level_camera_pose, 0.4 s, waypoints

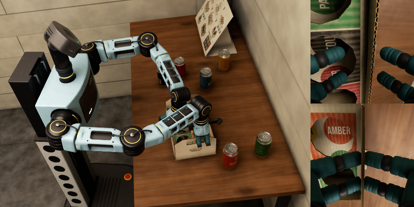R 85 1242 937, 0 100 -4, 14 -3 -99, 0, tips 19 -6 108, 19 8 108, -19 7 108, -19 -7 108. L -41 1287 1056, -23 97 -3, -96 -23 -13, 38, tips 19 27 111, 19 -27 111, -19 -27 112, -19 27 111. Base. Camera 1353, -7 72 69, 100 9 0
R521810484500600496514497401000t500500500i500500500m500500500r500500500 L490822514477597497404477487038t500500500i500500500m500500500r500500500 B500500500

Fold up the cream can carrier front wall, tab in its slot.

R521811484500600496515496401031t500479501i500520501m500521501r500479501 L491807515483598490404481478038t500501500i500499500r500501500
